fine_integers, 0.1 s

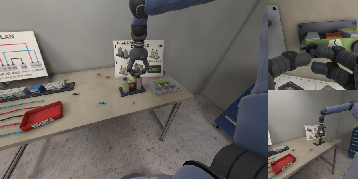R 643 -177 120, 0 0 -100, 7 100 0, 3, tips 0 -15 159, 15 13 161, -15 7 158. Base. Head -14 40. Camera 137 -25 433, 74 -18 -65, -24 -97 0
64276,-17701,12018,-1137,-31382,-20,251,0,-1485,15880,1517,1313,16058,-1517,719,15806,0,0,0,-2460,6966

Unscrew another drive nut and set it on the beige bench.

64266,-17462,11982,5543,-30947,7,0,0,-980,15585,1517,713,15798,-1517,725,15792,-2,-1,3,-2454,6966
